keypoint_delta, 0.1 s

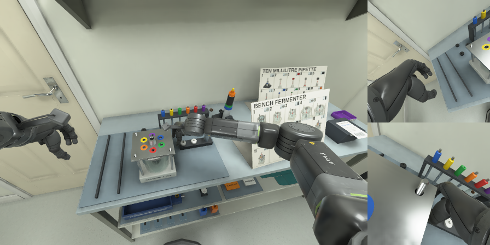R -32 548 464, -20 98 -4, -22 0 98, 39, tips 15 20 124, 23 74 125, 6 74 126, -10 40 66, -21 39 60. L -335 348 260, 0 100 0, 30 0 -95, 40, tips 15 -19 125, 24 -74 126, 6 -75 126, -10 -40 66, -21 -39 59. Base. Head -13 41. Camera 1404, 1 68 73, 100 -1 0

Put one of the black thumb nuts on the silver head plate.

R498494501501500502500500493t500500500i500499500r500500500l500500500 L500500500502500495499500504t500500500i500500500m500500500r500500500l500500500 B500500500 E501500
